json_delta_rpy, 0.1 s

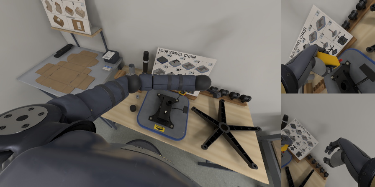R 510 -385 533, 32 11 -94, 88 32 34, 17, tips 15 31 124, 23 62 125, 6 63 125, -10 40 66, -21 39 60. L 567 -118 216, 5 22 -97, -98 17 -1, 35, tips 13 -21 124, 22 -71 125, 5 -72 125, -13 -62 121, -28 -67 109. Base. Head 21 57. Camera 117 25 727, 51 20 -84, 36 -93 0

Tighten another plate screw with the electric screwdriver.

{"right": {"grip": 0.18}, "left": {"position": {"x": -0.1, "y": -0.1, "z": 0.9}, "grip": 0.21, "ring": {"ring_x": -0.4, "ring_y": -1.2, "ring_z": 0.9}}}
